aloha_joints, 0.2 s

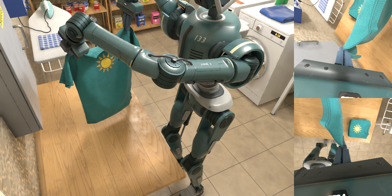R joints 153 47 -112 121 -54 95 46, 327 -197 489, 18 -9 -98, 32 -93 15, 2. L joints 102 2 -74 49 -74 72 -107, 589 -115 479, 18 -64 -75, -32 68 -66, 3. Torso joints 487. Base. Camera 641 690 928, -31 -67 -68, -91 42 0
[1.777, 0.028, -1.290, 0.864, -1.295, 1.256, -1.873, 0.02, 2.674, 0.827, -1.962, 2.105, -0.937, 1.650, 0.800, 0.02, 0.487, 0.000, 0.000, 0.000]

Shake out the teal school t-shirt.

[1.751, -0.042, -1.274, 0.796, -1.313, 1.181, -2.008, 0.04, 2.680, 0.816, -1.970, 2.132, -0.945, 1.649, 0.933, 0.00, 0.488, 0.000, 0.000, 0.000]
